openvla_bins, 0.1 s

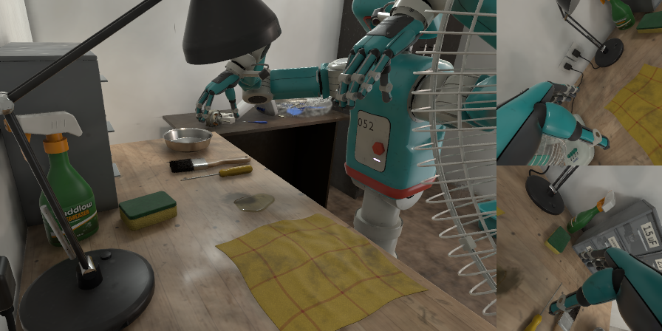R -59 -101 681, -3 92 39, -88 16 -45, 63, tips 10 -8 81, 14 69 82, 3 70 83, -8 70 80, -19 69 68. L 137 -79 388, -3 92 39, 88 -16 45, 63, tips 10 8 81, 14 -69 82, 3 -70 83, -8 -70 80, -19 -69 68. Camera 353, 3 -92 -39

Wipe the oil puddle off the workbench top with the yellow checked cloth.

128 128 128 128 128 128 255 128 128 128 128 128 128 128 128 128 128 128 128 128 128 128 128 128 128 128 128 128 255 128 128 128 128 128 128 128 128 128 128 128 128 128 128 128
